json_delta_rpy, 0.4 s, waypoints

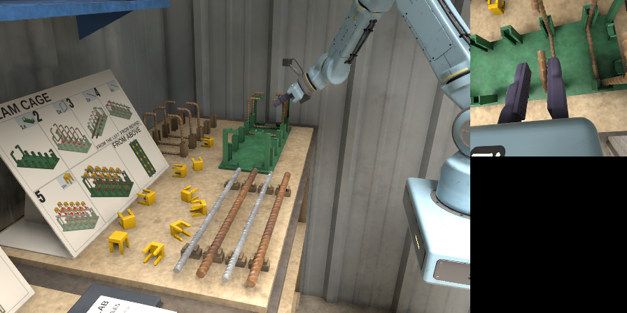R 556 -338 143, 81 1 -58, -1 -100 -2, 21. Base. Camera 376 880 468, 24 -89 -39, -97 -26 0

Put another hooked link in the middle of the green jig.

{"arm": {"position": {"x": 0.2, "y": -4.6, "z": 0.1}}}
